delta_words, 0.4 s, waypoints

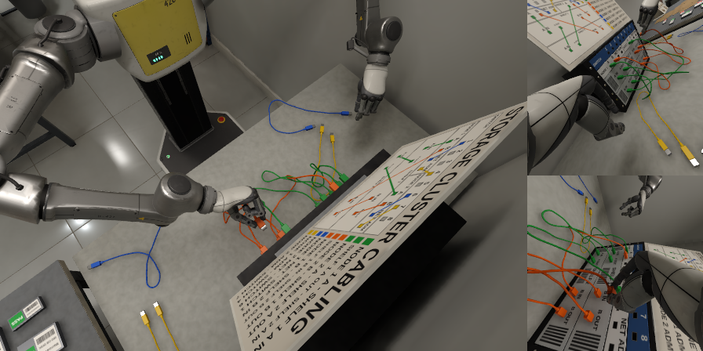R -23 716 163, 47 73 -50, 78 -9 62, 2, tips 17 39 133, 19 66 136, 7 48 68, -11 47 60. L 299 748 525, -7 97 -24, 11 25 96, 11, tips 15 -31 134, 16 -70 135, 7 -47 80, -11 -43 71. Base. Camera 941, -1 93 38, 100 1 0

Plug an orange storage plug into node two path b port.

R right 28 down 4 near 27 ccw 3 tipright 1 close 2t496533484i503467484m500500500r500499501 L right 0 open 1t500500500i500500501m500500499r500500499 B500500500
